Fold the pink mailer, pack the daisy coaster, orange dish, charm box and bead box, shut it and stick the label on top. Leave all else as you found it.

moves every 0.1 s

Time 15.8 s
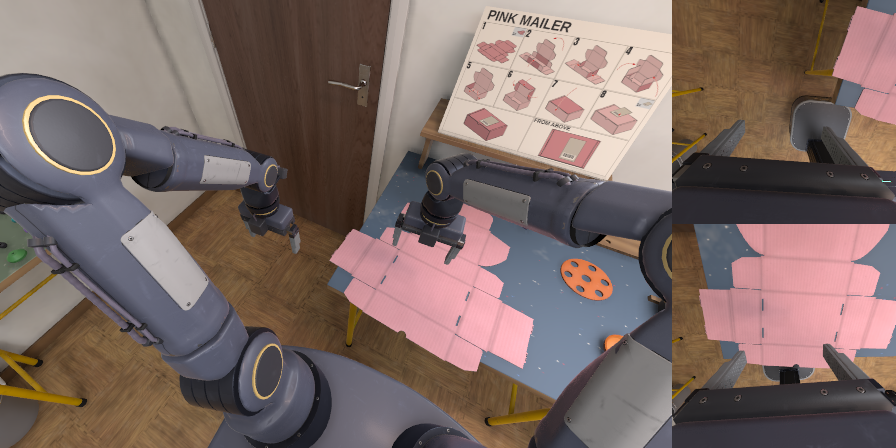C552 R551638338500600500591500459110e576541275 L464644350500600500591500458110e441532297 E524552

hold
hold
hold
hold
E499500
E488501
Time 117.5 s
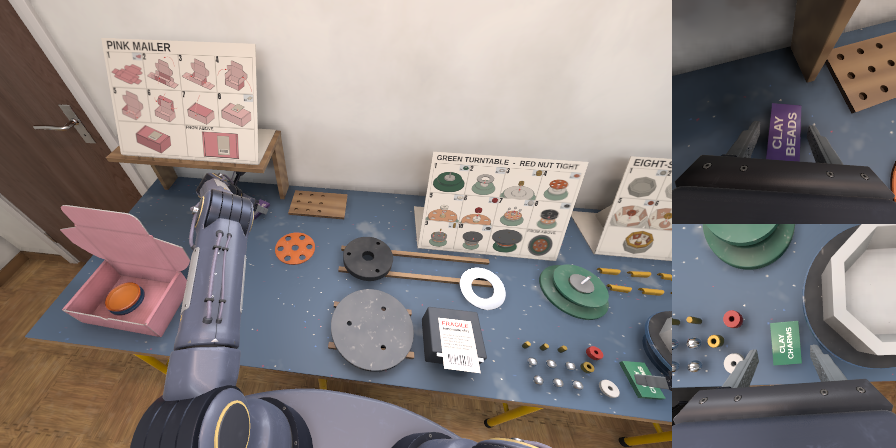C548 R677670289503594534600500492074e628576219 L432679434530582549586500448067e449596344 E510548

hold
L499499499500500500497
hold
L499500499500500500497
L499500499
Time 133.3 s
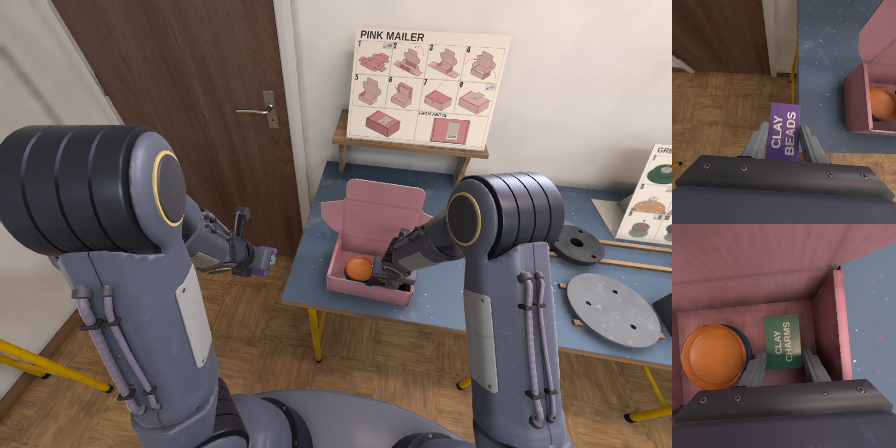C548 R541679360508594534597500477054e548554305 L455650358512585552597500477043e458532291 E510548

hold
hold
hold
R499489495
R498479491
R497469488
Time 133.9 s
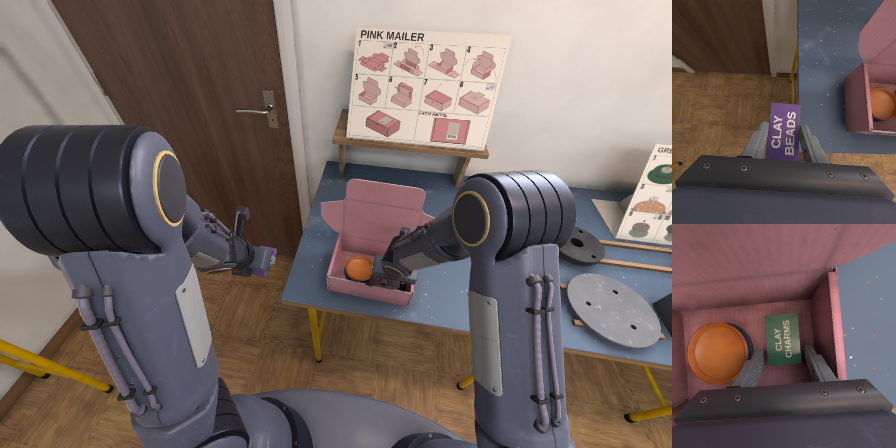C548 R541676358508594534597500477059e549551302 L455650358512585552597500477043e458532290 E510548

R497466487 L503499499
R497463487 L519500498
R498464487499500500497e522481476 L537501496
R501464488e523483476 L553502494
R504465490499502501500e526486476 L562502494
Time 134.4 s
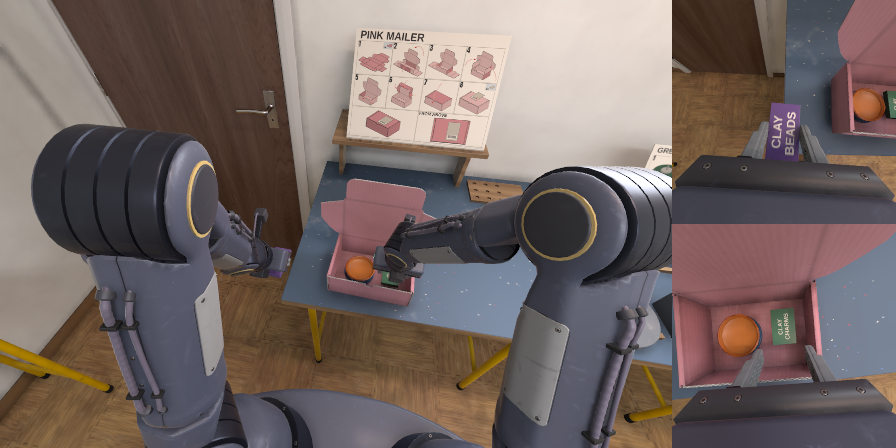C548 R540659353508594533597500477059e558541289 L465651357512585552597500477043e468533289 E510548

R509466493494510509500e537492480 L566502493
R514469496488519519497 L565502493
R518470499485523524500 L564502494
R519470501484525525497 L566503494
R518469502484524525500 L565503494
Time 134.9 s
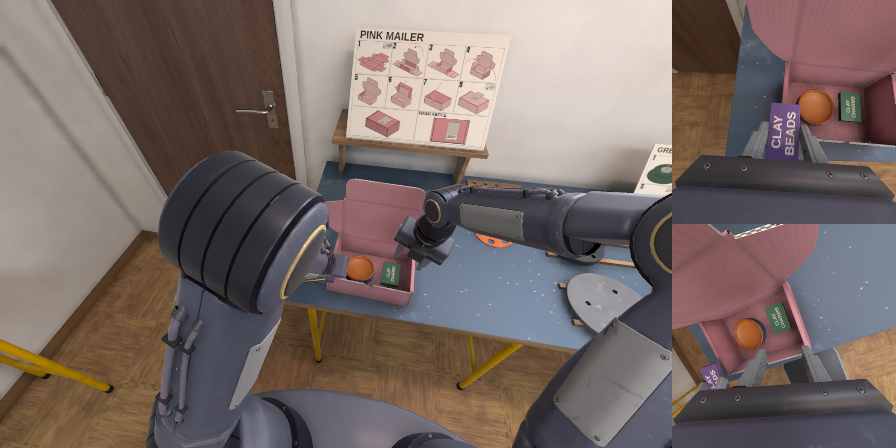C548 R547641350486598516582520446050e578540281 L501652354512585552597501477043e487536283 E510548

R518470503485524525497 L564503494
R518470503485525525500 L564502494e518510504
R518470504484525525497 L562502494
R519468505484525525500 L554502495
R519468506485524524500 L542502496
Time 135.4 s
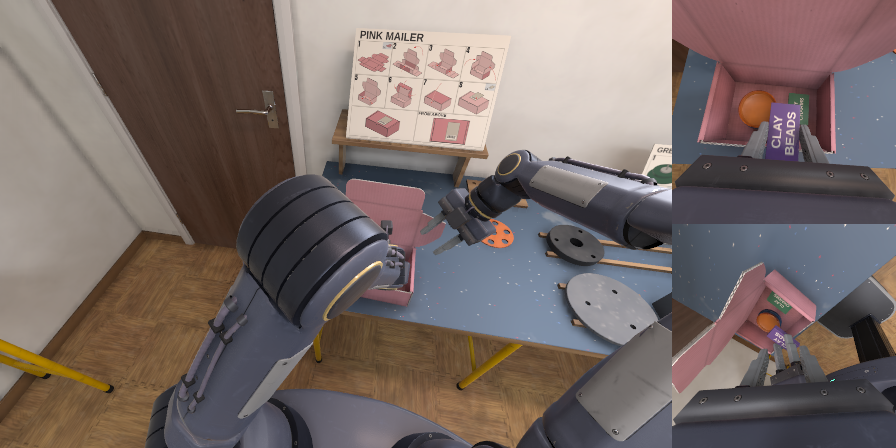C548 R557625353448585505538528412044e590544278 L533654351512585552597501477043e498542283 E510548

R517469509485524524500 L522500497
R515469515484524525500 L507499498
R511473523484524524500
R506477530485523523500
R500485536488519519500
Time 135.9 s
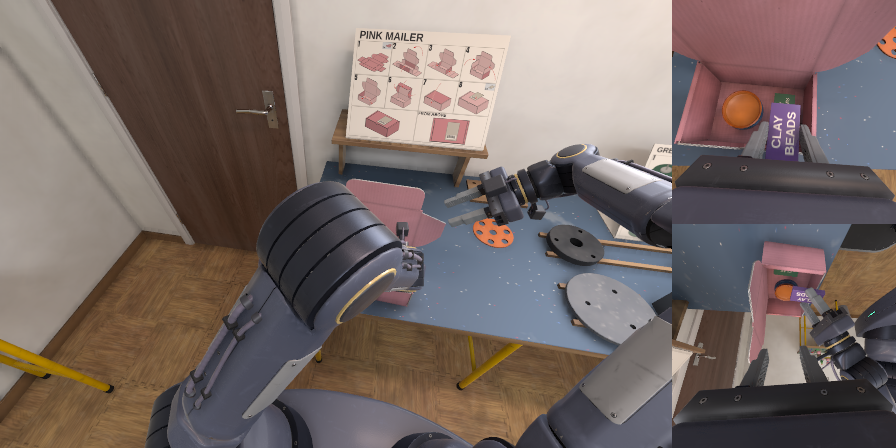C548 R565610362420558514488507401044e597550282 L539655351512585552597500477043e500543284 E510548

R495492536493512512500
R493496531496506506500
R493498524
R495499513
R497500504501501499500
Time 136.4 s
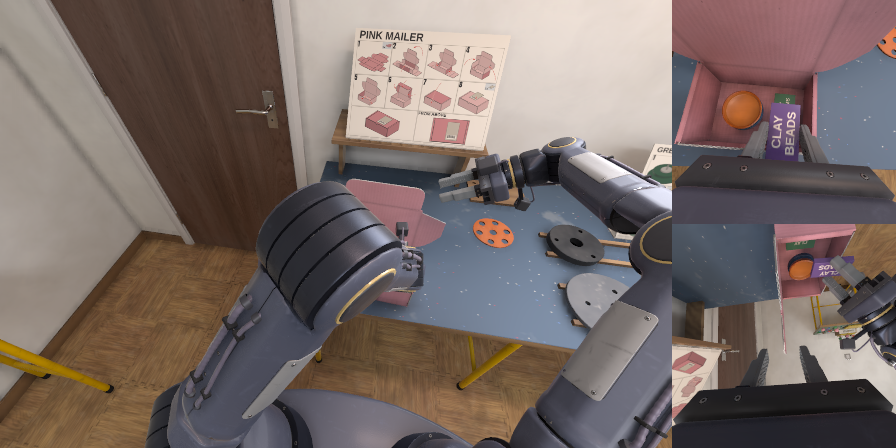C548 R563608376415550519477498403044e597558291 L539655350512585552597500477043e500543283 E510548

R499499499
hold
hold
hold
R498500500 L499499500
R497499500 L498499500
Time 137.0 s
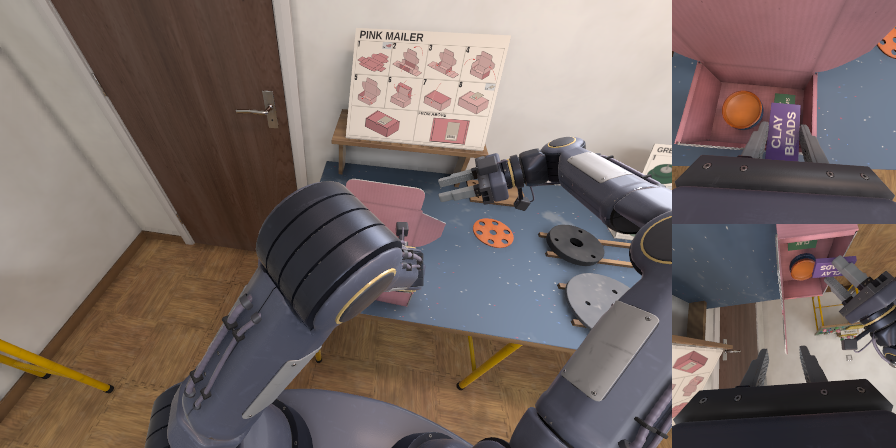C548 R563608377416550520477499403044e597557291 L539655351512585552597500477043e500543284 E510548

R497499499
hold
hold
hold
L501515509
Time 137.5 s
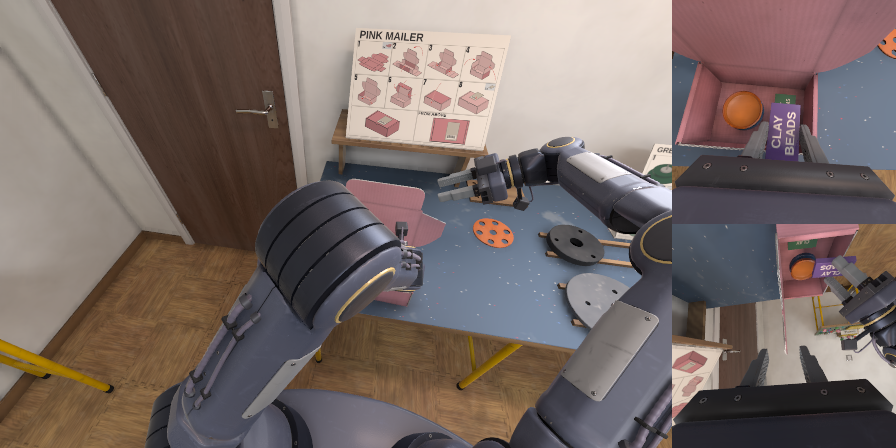C548 R562608377416550520477499403044e597557291 L539655351512585552597500477043e499543284 E510548

L503530518
L504539523
L504536522
L503528516
L502519511
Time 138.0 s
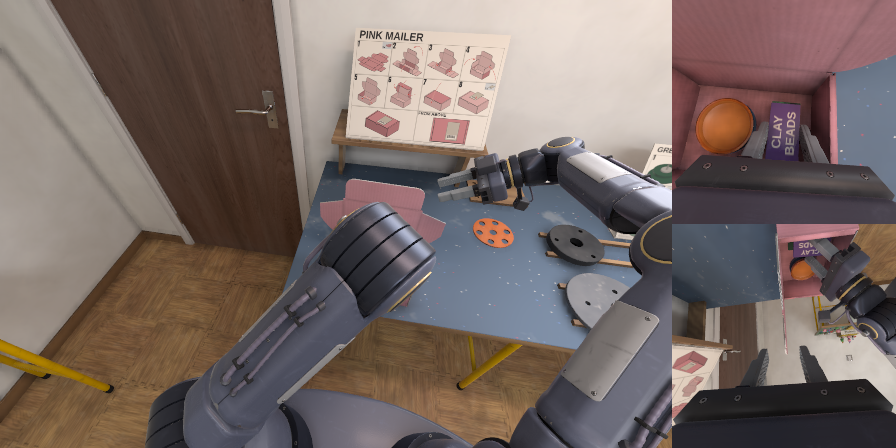C548 R562608376416550520477499403044e597557291 L541672361512585552597500477043e511557292 E510548

L501510507
L500507505500500500510
hold
L499501500
hold
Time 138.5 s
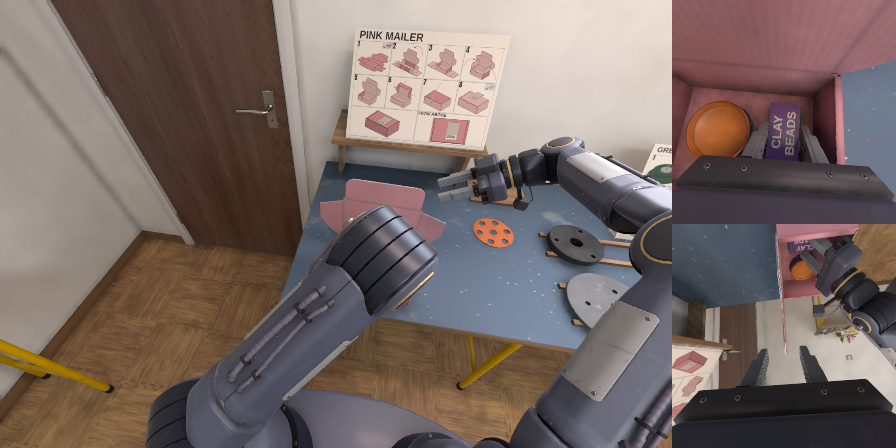C548 R562608376416550520477499403044e597557291 L542675363512585552597500477049e513560294 E510548

hold
hold
hold
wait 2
L497485490
L495469481500500500497
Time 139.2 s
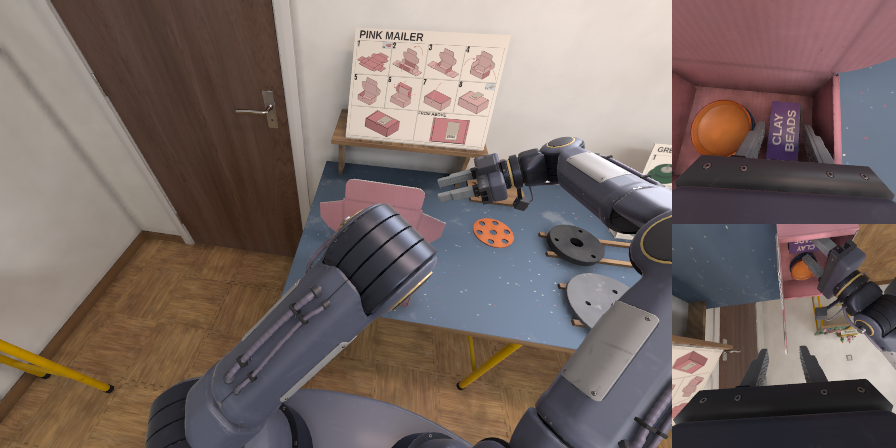C548 R562608376416550520477499403044e597557291 L541671361512585551597500477053e512558293 E510548

L493457473499502500500
L490454470496503501500
L480456475493504503500
L467464484491505504500
L453475495489507504497
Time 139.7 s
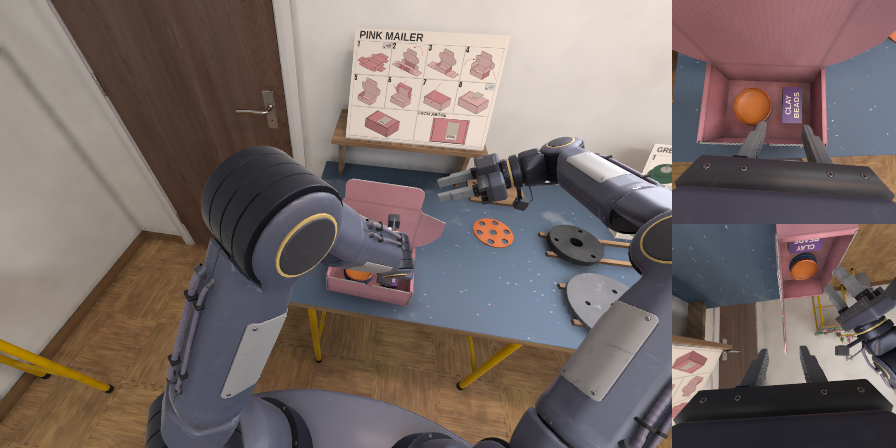C548 R562608377416550520477499403044e597557291 L531651350512590542595502470047e488540291 E510548

L444486504489507505500
L440494510489507505496
L439495511489507505500
L439495512489506504500
L439495512490506504500
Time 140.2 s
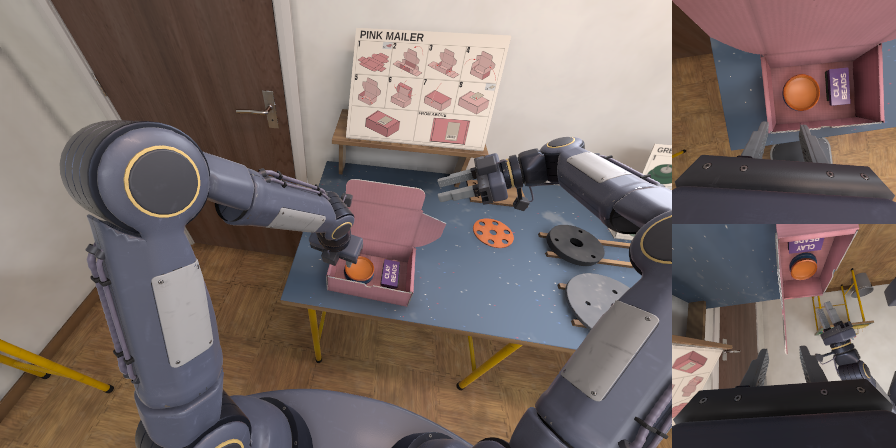C548 R562608376416550520477499403044e597557291 L501647355508597523591502459043e457537301 E510548

L439495512490507504500
L440495512490507505500
L440495512490507505500
L442495511490507505500
L449495509491506504500
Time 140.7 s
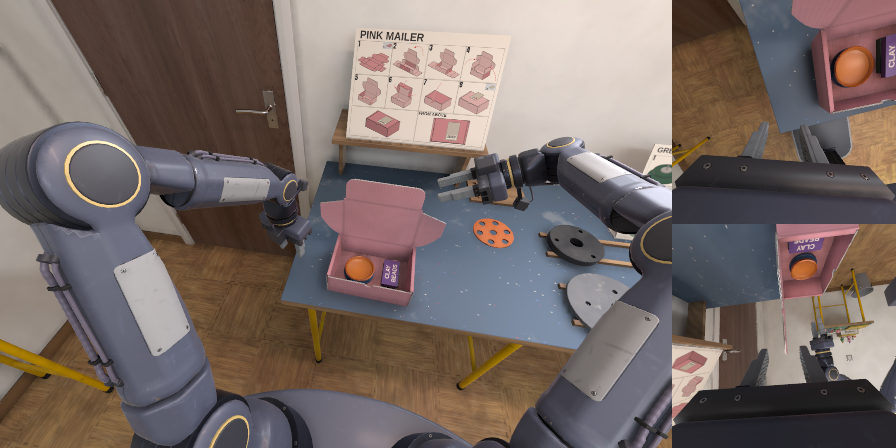C548 R562608376416550520477499403044e597557291 L471645362502600505585501448043e440540303 E510548

L460496508493505503500
L478498504
L492499501499501501500
hold
hold
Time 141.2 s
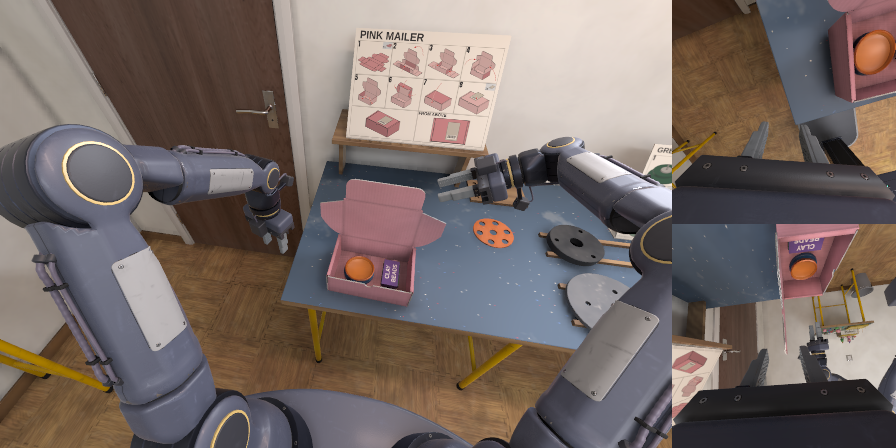C548 R562608376416550520477499403044e597557291 L463644364500600500583500445043e437541304 E510548

hold
hold
hold
L501500498
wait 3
R500499499 L500499500
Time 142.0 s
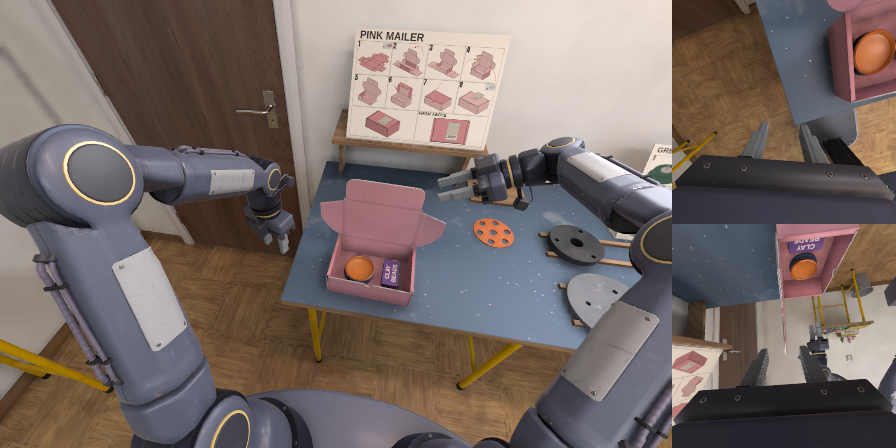C548 R562608376416550520477499403044e597557291 L464644363500600500583500445043e437541304 E510548

L503498503500503499500
L508496508499509498500
L514495514499515497500e498510514
L521493519499521495500e497514519
L526491523500525493500e496517522
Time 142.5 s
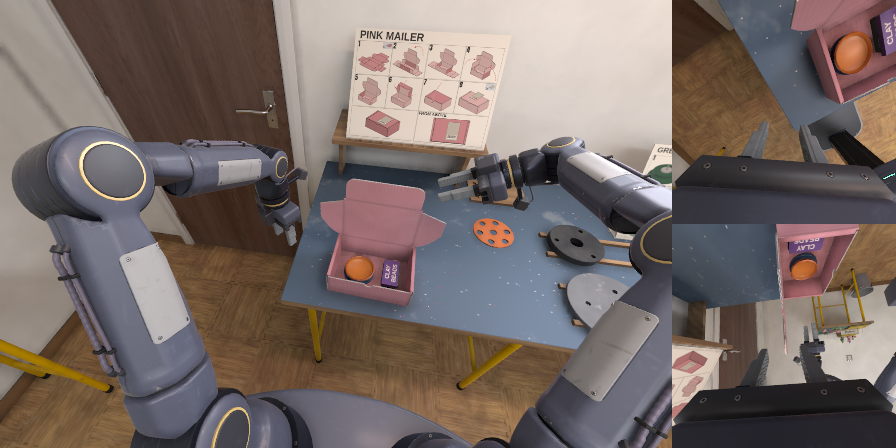C548 R563608376416550520477499403044e597557291 L471642370506600498568495426043e437544309 E510548

L529488526500529490500e497520524
L530486527501531488500e496523525
L529484527502533485500e494526525
L527482526503532484500e493528525
L522482524504530483500e492529523
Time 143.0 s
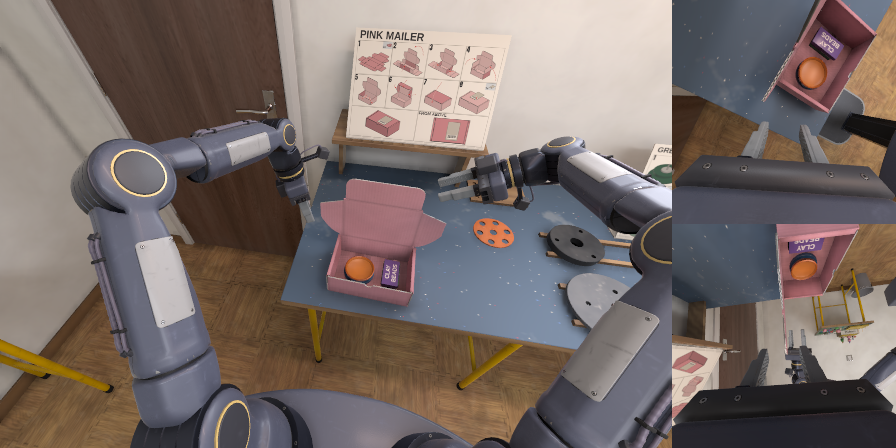C548 R563608376416550520477499403044e597557291 L486634384527596492516487402043e434556321 E510548

L517482522506527482500e492528520
L510484518506523483500e492525516
L506485515506519485500e493522514
L503488511505514489500e495518511
L501492507504510492500
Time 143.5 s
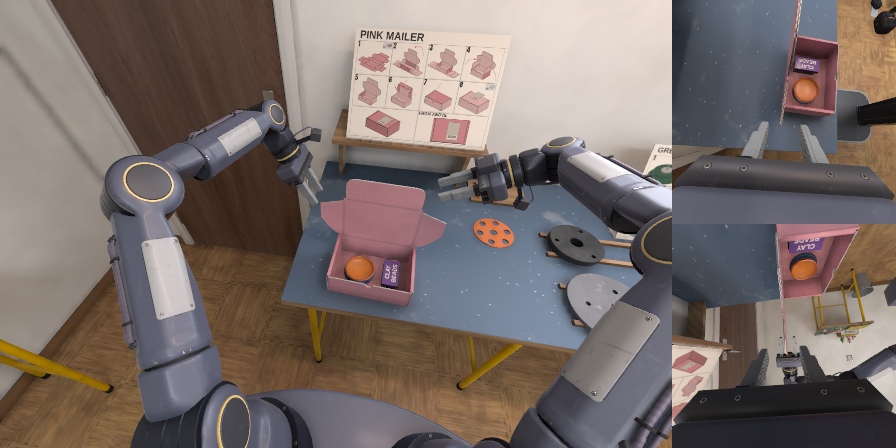C548 R563608376416550520477499403044e597557290 L490627392545588487481496402043e430567328 E510548

L500496503503505496500
hold
hold
L500499499
hold
R495503500 L503505498500500499500
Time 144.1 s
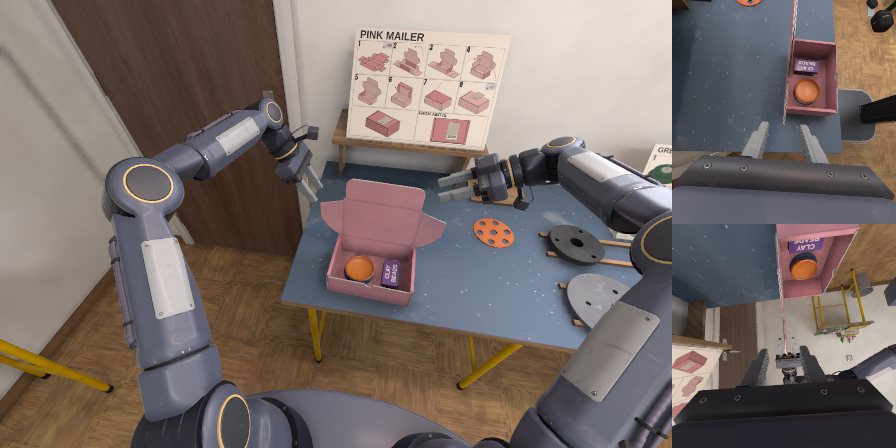C548 R563608376416550520477499403044e597557290 L490626393548587487477499403043e430569329 E510548

R483510503 L511518495
R475516505 L515527494
R474515505 L515527495499500500500
R479512503500500500495 L512521496500500500495
R486507501 L508513496500500500500
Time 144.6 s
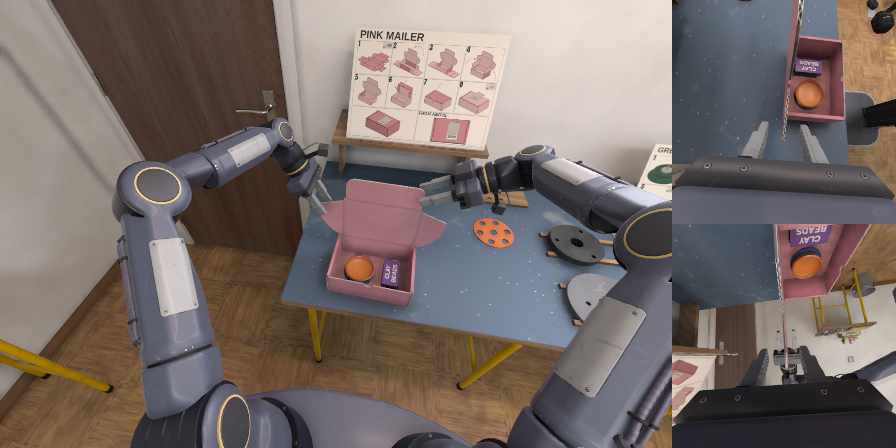C548 R553614379416550519477499403044e595558294 L496637392549586487477498403043e431572331 E510548

R493503500 L503506497
R497500499
R499500499500500500495 L500500500500500500495
hold
R500499499500500500495 L500499499500500500495
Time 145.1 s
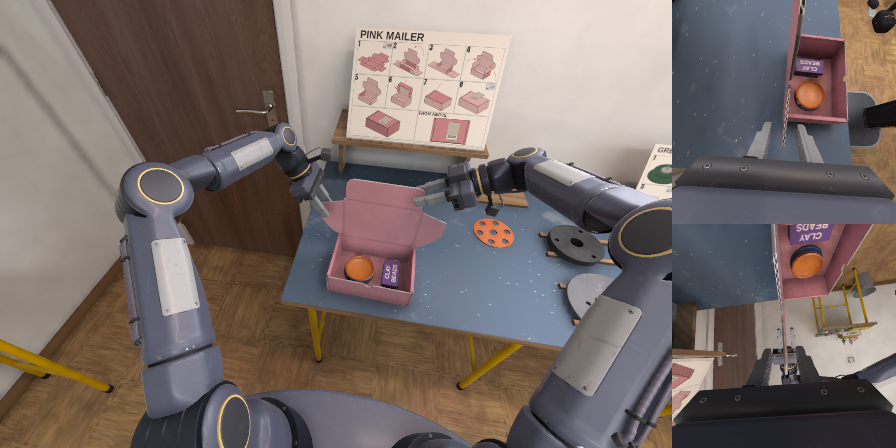C548 R551616379416550519477498403034e595558294 L497639391549586487477498403035e431573331 E510548

hold
R500499499500500500495 L500499499500500500495
R500499499 L500499499
R500499499500500500495 L500499499501500500495
hold
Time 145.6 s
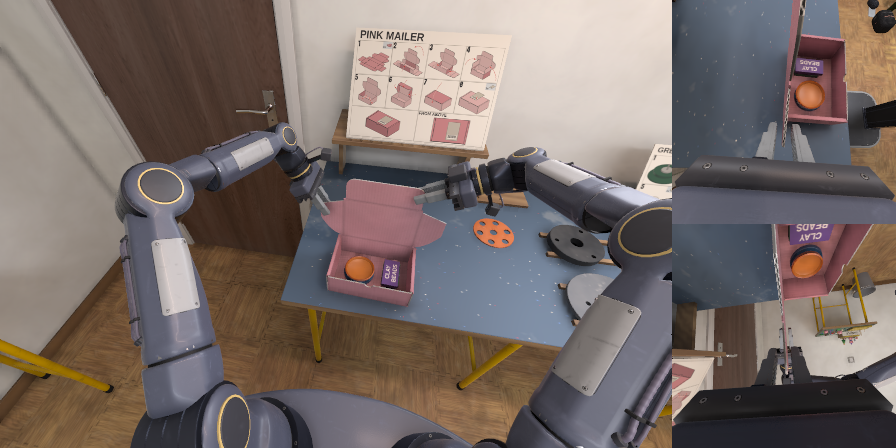C548 R551616379416550519477498403019e595558294 L497639391549586487477498403020e431573331 E510548

R500499499501500500495 L500499499500500500495
hold
R500499499500500500496 L500499499500500500495
hold
R500499498500500500497 L500499498500500500497
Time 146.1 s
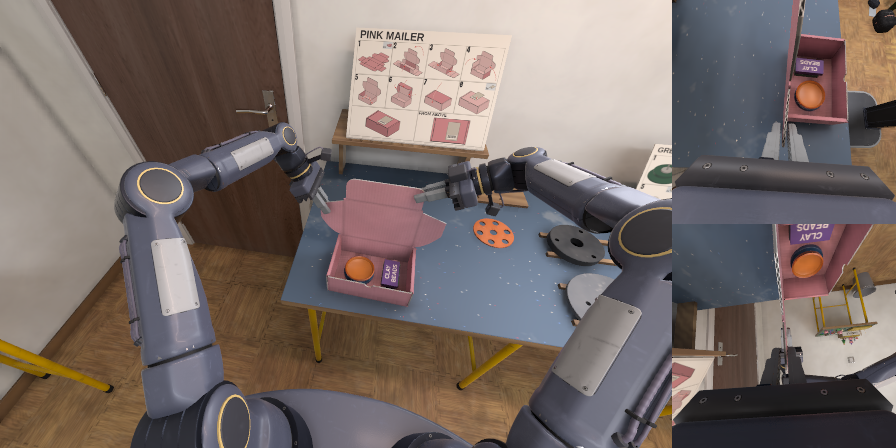C548 R551616379416550519477499403009e595558294 L497639391549586487477498403010e431573331 E510548

hold
R500500499500500500497 L500499499500500500497
hold
R499500496507500499500 L500500498
R497501488520500496505 L499501497502500500500
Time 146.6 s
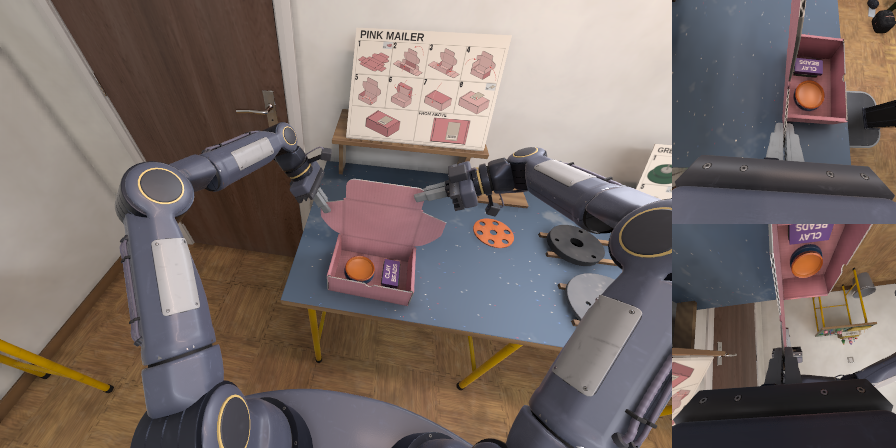C548 R551616379416550521477501403002e595558293 L497639391549586486477498403002e431573331 E510548

R496503482532500493500 L499502495
R496506480540500491500 L499502496501500500505
R496508483543500490500
R497510486541500491500e535513473
R498511489537500491500e542527480
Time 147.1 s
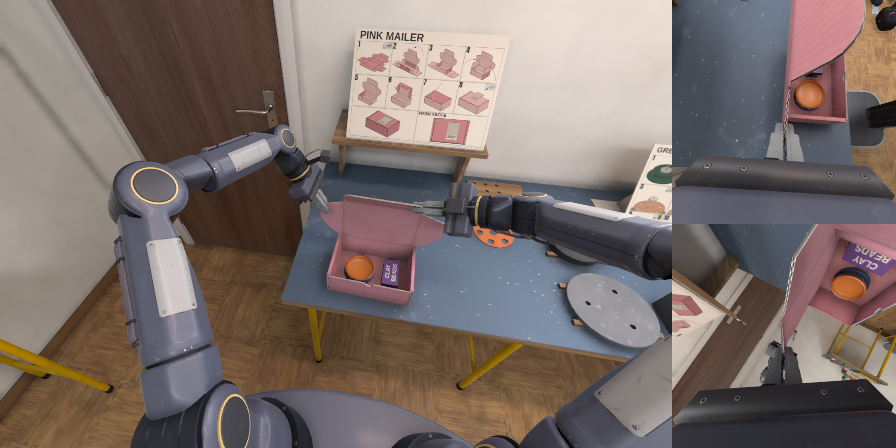C548 R549617372423540549481558421002e605553277 L497639391549586489476501403002e430572331 E510548

R497513490536499491500e552546484
R497515492536499491500e560572487
R497516493537499492500e559593487
R498516495538499492500e547608488
R498517497541499491500e530614490
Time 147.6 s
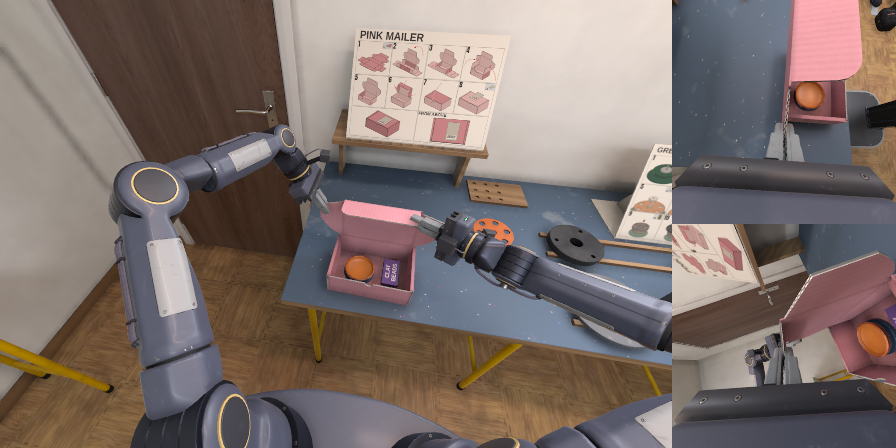C548 R548623368427513567494597476002e632591268 L497639391549586488476500403002e430572331 E510548

R499517499542499490500e511602494 Le502501501
R499516501541500491500e498580500
R499514502534500492500e493555504
R499504500506500498500
R498494497476500505500
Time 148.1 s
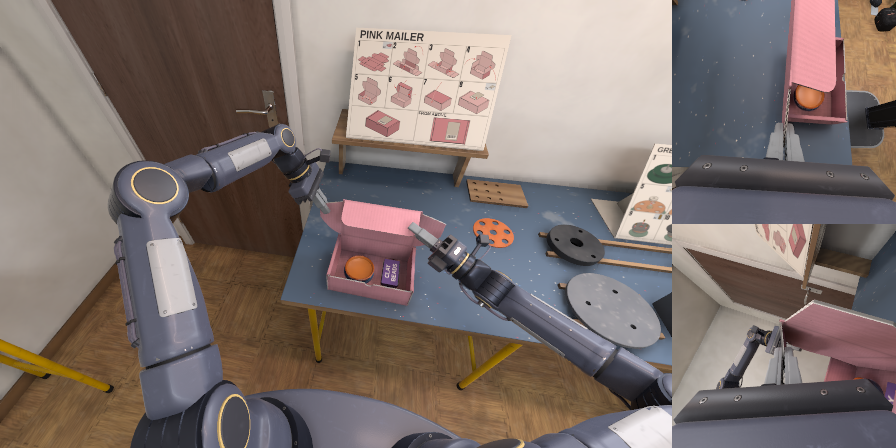C548 R548630368426481565508592537002e634625267 L497639390549586488476500403002e430571331 E510548

R498488496460500509500
R499487498457499510524
R499487501458499509500
R499487503459499509500
R503487501465500508533e452404511
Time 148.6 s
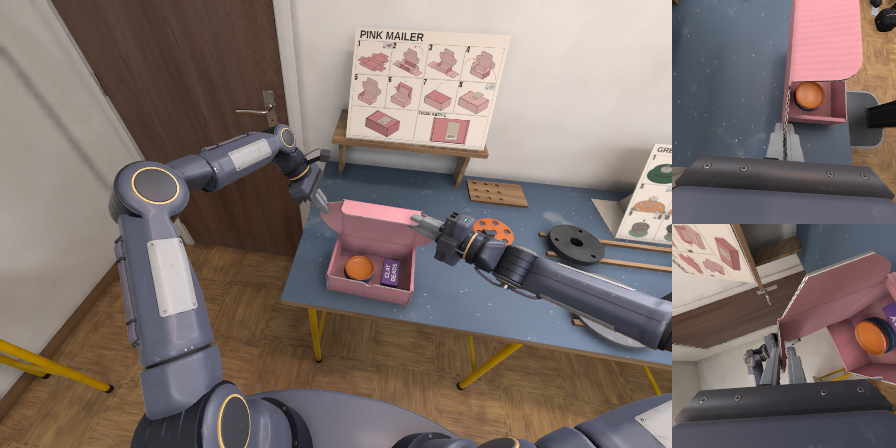C548 R548623368426517565492594467016e627579270 L497639391549586488477500403002e430572331 E510548

R509486497478500505500e464439500
R518488488489500502500e480464488
R526489479496500501500
R525490478
R513494488
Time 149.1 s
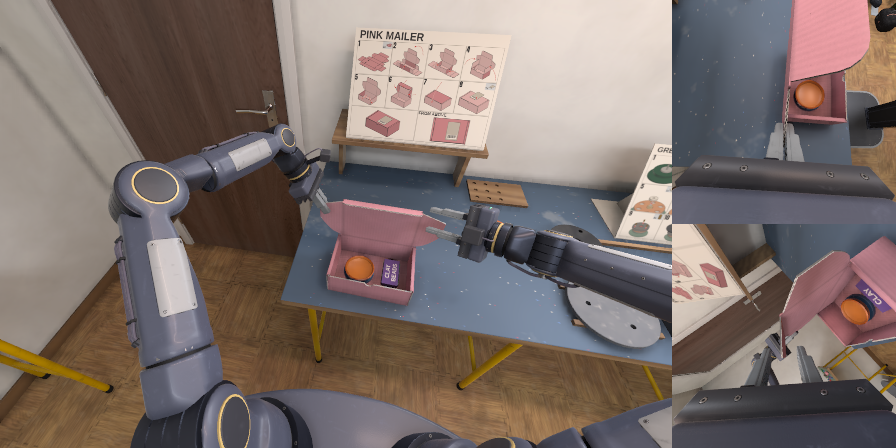C548 R557617362426527561488585448036e617558263 L497639391549586488477500403002e430571331 E510548

hold
R499500500
hold
R502500499505494495504
R505500501515484487500
